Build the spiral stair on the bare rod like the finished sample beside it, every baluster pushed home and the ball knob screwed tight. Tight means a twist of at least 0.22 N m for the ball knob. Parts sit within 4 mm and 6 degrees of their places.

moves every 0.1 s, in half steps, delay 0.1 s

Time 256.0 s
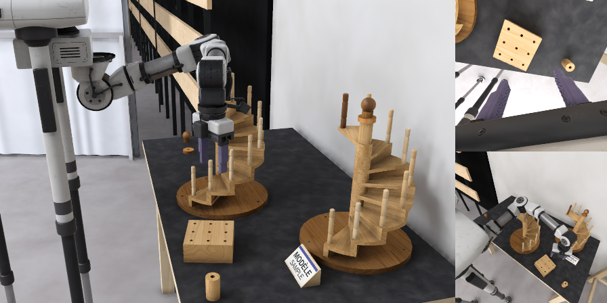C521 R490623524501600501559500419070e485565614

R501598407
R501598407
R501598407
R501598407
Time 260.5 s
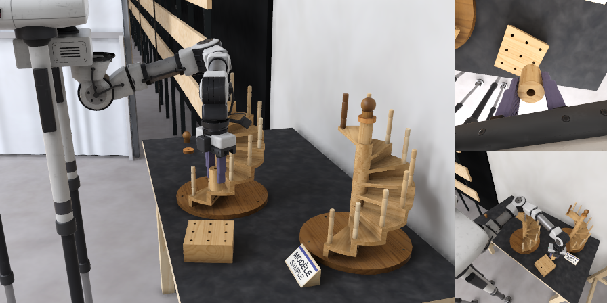C521 R492626541501600499559499419033e484565631

R505430616e460474608
R505430616e455480604
R505430616
R505432616
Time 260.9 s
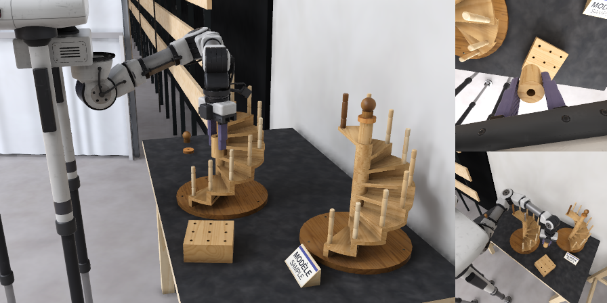C521 R493612564501600500559499419033e475560652

R505432616
R503430617
R505430616e435496577
R505430616e436502571
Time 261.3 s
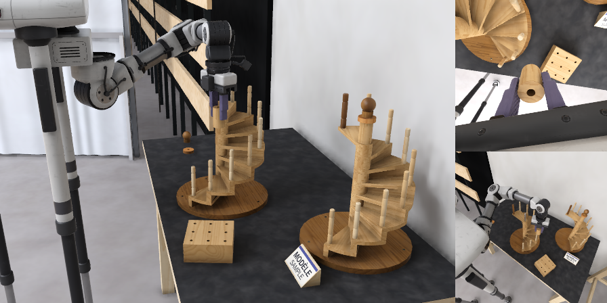C521 R493599587501600500559499419033e461557670

R505432616e439502560
R505430616e437500557
R505432613e437496547
R505438608e424474541
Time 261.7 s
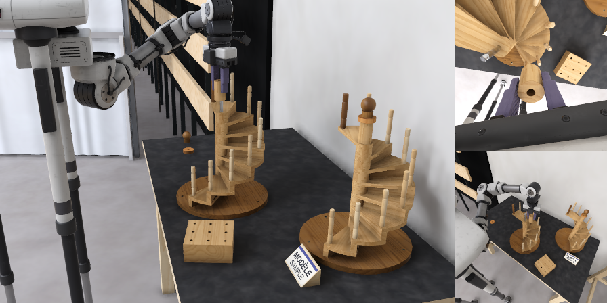C521 R494585609501600500559499419033e449557682

R504462585e436474529
R502486560
R502502529
hold
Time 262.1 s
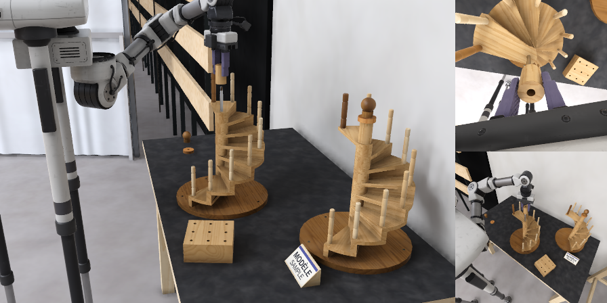C521 R494580622501600500559500419033e439555686

hold
hold
hold
hold
R500508500
